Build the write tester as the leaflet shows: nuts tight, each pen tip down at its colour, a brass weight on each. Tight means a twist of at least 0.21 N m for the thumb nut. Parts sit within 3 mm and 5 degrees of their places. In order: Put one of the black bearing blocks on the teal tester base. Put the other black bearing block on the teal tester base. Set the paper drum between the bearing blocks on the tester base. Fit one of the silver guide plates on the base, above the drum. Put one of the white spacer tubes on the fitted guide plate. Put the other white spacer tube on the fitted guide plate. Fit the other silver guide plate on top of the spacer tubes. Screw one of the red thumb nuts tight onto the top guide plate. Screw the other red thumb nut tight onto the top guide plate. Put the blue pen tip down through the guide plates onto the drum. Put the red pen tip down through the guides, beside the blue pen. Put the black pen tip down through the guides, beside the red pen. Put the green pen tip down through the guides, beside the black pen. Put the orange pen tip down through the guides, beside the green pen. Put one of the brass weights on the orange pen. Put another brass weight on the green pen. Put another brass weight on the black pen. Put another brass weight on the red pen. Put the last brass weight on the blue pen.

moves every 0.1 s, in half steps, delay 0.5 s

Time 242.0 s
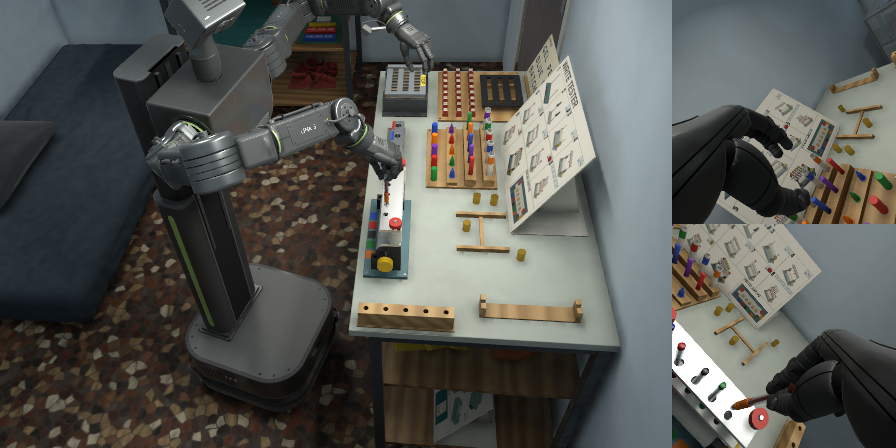C546 R505719504500600499600500506000t512531605i519541605m505547605r492534551l482534546e429659450 L532717604523594475436534569041t512487604i520434605m505434605r492466555l482467550e451703675

R496522501
R496530501
R498534499
R498542499
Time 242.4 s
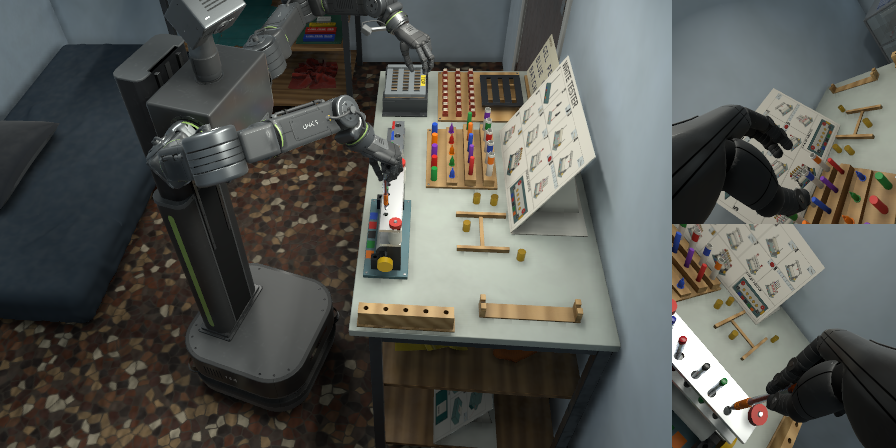C546 R505720504498600494600502506000t512531605i519541605m505547605r492534551l482534546e430657452 L532717604523594475436534569041t512487604i520434605m505434605r492466555l482467550e451703675

R497548497
R497554497e519518501
R498556499
R498558499
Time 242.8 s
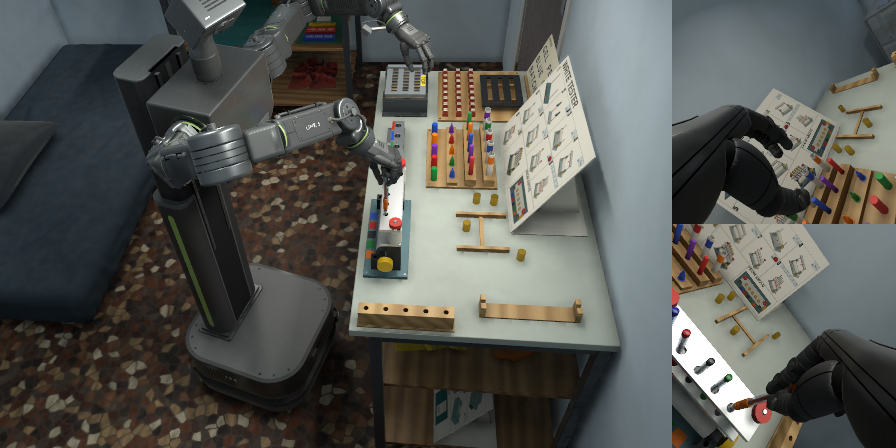C546 R505724504498600492600503506000t512531605i519541605m505547605r492534551l482534546e432658453 L532717604523594475436534569041t512487604i520434605m505434605r492466555l482467550e451703675

R498556499
R497550497
R497538497
R498522499
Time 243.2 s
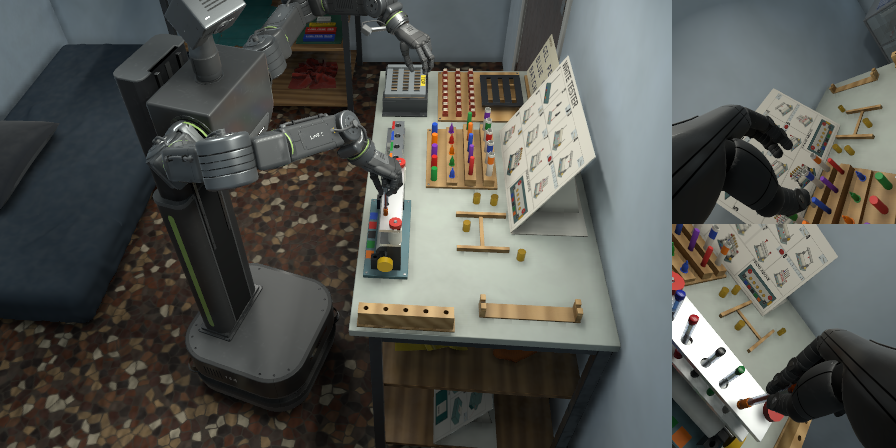C546 R505732504498600491600503506000t512531605i519541605m505547605r492534551l482534546e434661453 L532717604523594475436534569041t512487604i520434605m505434605r492466555l482467550e451703675

R498510499
hold
hold
hold
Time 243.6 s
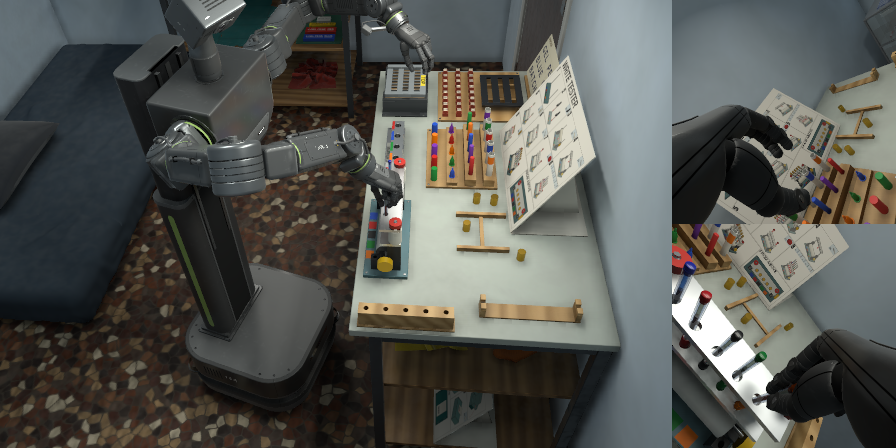C546 R505741504497600491600503506000t512531605i519541605m505547605r492534551l482534546e438665453 L532717604523594475436534569041t512487604i520434605m505434605r492466555l482467550e451703675

hold
Rt501505499 L511518478502502499500t500497500i500503500m500502500
R498496499t500502499i500501500m500499499 L525538456504504501500t501496500i500502500
Rt500499500m500501500 L543562430505508505500t501485498i499507500m500507499r500500498l500500498
R499492498t500499500i500502501m500501500 L555576414508510506500t500498500i500501500m500501500r499500500l500501500
